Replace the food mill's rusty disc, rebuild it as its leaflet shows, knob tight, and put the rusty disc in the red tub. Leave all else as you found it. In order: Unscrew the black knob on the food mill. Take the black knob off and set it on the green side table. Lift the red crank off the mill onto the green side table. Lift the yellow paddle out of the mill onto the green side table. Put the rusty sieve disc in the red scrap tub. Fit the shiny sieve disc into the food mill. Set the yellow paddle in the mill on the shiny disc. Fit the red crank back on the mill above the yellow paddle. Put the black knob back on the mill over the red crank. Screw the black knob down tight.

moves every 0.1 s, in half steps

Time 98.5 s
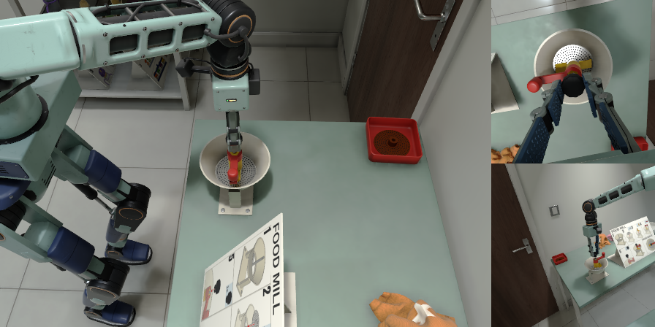C555 R493671387501600500498500600032e419579344

hold
R500500502
hold
hold
hold
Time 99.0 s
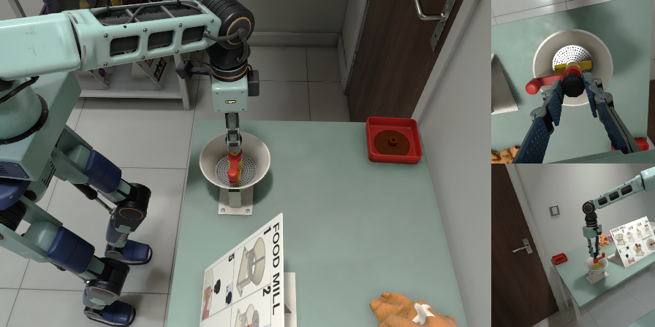C555 R493671387501600500498500600032e419579344

R500506500
R500514500
R500516500e507510495
R500514500e505510494
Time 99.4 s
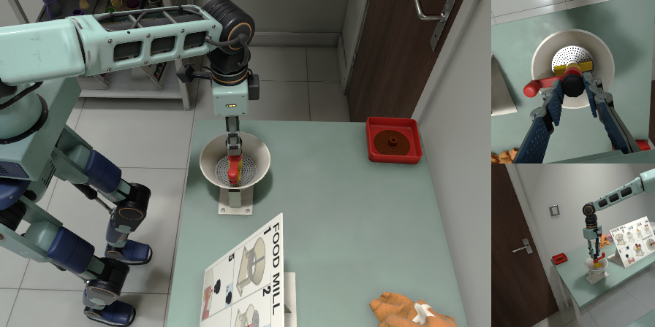C555 R493674387501600500498500600032e420581343

R500508500e502504498
Re500502500
hold
hold
